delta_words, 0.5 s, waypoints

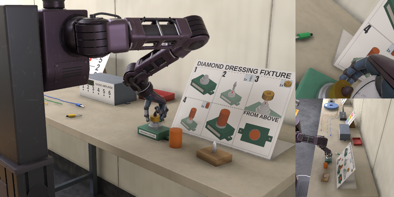R 27 403 1269, -2 100 0, 87 2 49, 44, tips 13 11 104, 20 68 106, 6 67 105, -8 34 56, -18 32 50. Base. Camera 1322, 0 25 97, 100 0 0

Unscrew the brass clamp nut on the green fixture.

R right 3 up 2 away 1 cw 64 tipright 1 open 1t500500500i500500500m500501500r500500500l500500500 B500500500
